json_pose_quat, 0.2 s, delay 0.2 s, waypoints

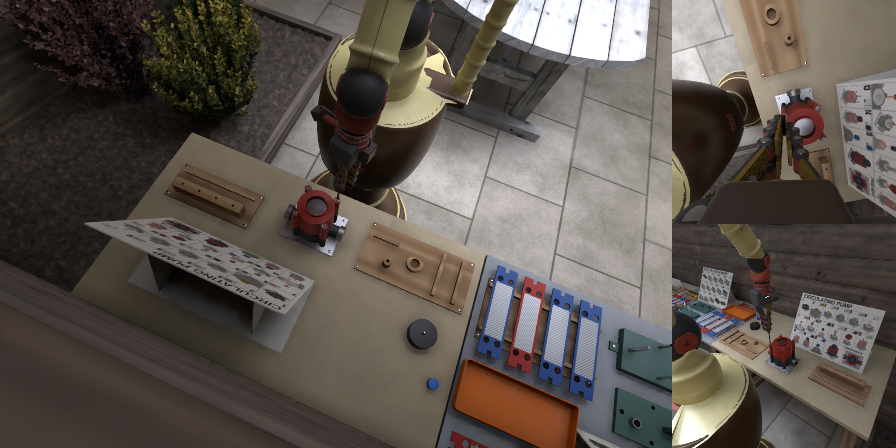R 386 20 1019, 0 -1 -100, 98 -20 1, 4. Base. Camera 827 124 1756, -41 -9 -91, -39 92 8
{"arm": {"position": [0.386, 0.020, 1.019], "rotation": [0.005, 0.775, 0.632, -0.002], "gripper": 0.004}, "base": [0.000, 0.000, 0.000]}

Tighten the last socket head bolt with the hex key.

{"arm": {"position": [0.390, 0.016, 1.018], "rotation": [0.001, 0.981, 0.192, -0.004], "gripper": 0.000}}
